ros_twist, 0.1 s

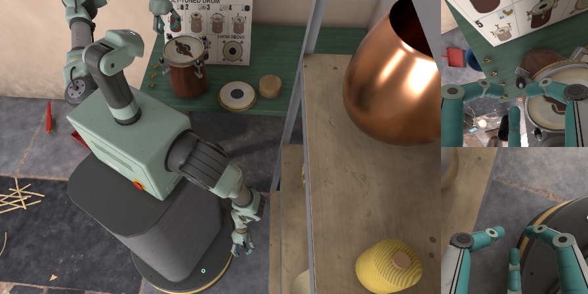R 88 -314 333, -34 -25 -91, -28 95 -15, 36, tips 0 -26 146, 22 13 147, -22 13 147. L 544 363 1017, 0 0 -100, 62 -78 0, 34, tips 0 25 132, 21 -13 132, -21 -12 133. Base. Camera -224 -482 1839, 42 33 -85, 56 -83 -4

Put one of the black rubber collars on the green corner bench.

right_twist: {linear: {x: 0.000, y: 0.000, z: 0.000}, angular: {x: 0.00, y: 0.00, z: 0.00}}
right_gripper: {position: 0.036}
right_thumb: {thumb_x: 0.000, thumb_y: 0.000, thumb_z: 0.000}
right_index: {index_x: 0.000, index_y: 0.000, index_z: 0.000}
right_middle: {middle_x: 0.000, middle_y: 0.000, middle_z: 0.000}
left_twist: {linear: {x: 0.003, y: -0.002, z: -0.062}, angular: {x: 0.01, y: 0.00, z: 0.06}}
left_gripper: {position: 0.034}
left_thumb: {thumb_x: 0.000, thumb_y: 0.000, thumb_z: 0.000}
left_index: {index_x: 0.000, index_y: 0.000, index_z: 0.000}
left_middle: {middle_x: 0.000, middle_y: 0.000, middle_z: 0.000}
cmd_vel: {linear: {x: 0.000, y: 0.000}, angular: {z: 0.00}}
